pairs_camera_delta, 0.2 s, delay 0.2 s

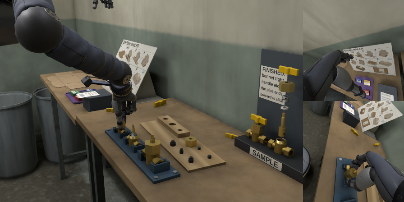R -104 75 1101, 3 96 29, 0 -29 96, 33, tips 15 22 124, 24 71 126, 6 71 125, -10 40 66, -22 40 60. L -214 -420 1431, 2 95 30, -48 27 -83, 96, tips 15 12 123, 21 -106 124, 4 -106 125, -13 -107 122, -28 -104 102. Base. Camera 448, -3 -95 -30

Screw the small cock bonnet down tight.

R: position x=-1 y=-1 z=+2 rotation rx=-1.0 ry=-44.1 rz=-13.9 grip=-1 thumb thumb_x=+0 thumb_y=+0 thumb_z=+0 index index_x=+0 index_y=+0 index_z=+0 middle middle_x=+0 middle_y=-1 middle_z=+0 ring ring_x=+0 ring_y=+0 ring_z=-1 little little_x=+0 little_y=+0 little_z=+0 | L: position x=-1 y=+0 z=+0 | base forward=+0 left=+0 turn_left=+0.0
